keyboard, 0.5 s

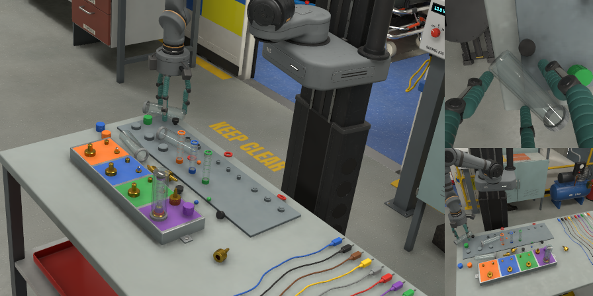R -72 964 1892, 1 100 0, -27 0 -96, 76. Base. Camera 990, 5 50 87, 100 -9 0

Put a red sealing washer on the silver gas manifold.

> x26
